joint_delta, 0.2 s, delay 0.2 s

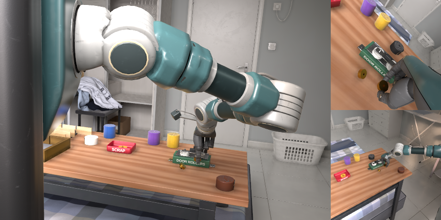R joints 27 69 -42 92 49 -46 37, 547 -418 54, 0 0 -100, 98 -17 0, 10, tips 15 29 124, 15 63 125, 7 44 68, -10 40 60, -21 39 54. Torso joints 715. Camera -478 -177 432, 97 -11 -20, -10 -99 6

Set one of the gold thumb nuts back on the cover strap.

R578500498426734498150490t501514496i502487496m500500497r500501497l500500498
